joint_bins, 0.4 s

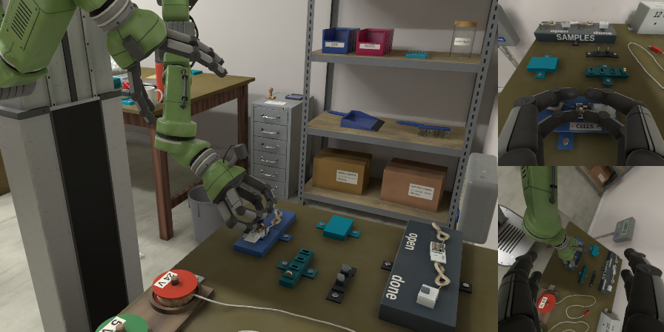R joints 4 -56 63 124 99 -144 39, 310 -59 300, 23 60 -76, 73 41 55, 126, tips 18 -74 147, 18 74 147, -18 74 147, -18 -74 147. L joints -52 -53 81 38 101 57 -12, 433 20 43, 82 5 -57, 6 -100 0, 6, tips 18 11 131, 18 -11 130, -18 -11 130, -18 11 130. Torso joints 770. Base. Camera 765 -591 439, -48 79 -38, 85 52 0

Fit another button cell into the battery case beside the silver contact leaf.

128 128 128 128 128 128 128 255 128 128 128 128 128 128 128 128 128 128 128 128 128 124 133 130 130 129 124 14 128 128 128 128 128 128 128 127 128 128 128 128 128 128 128 128
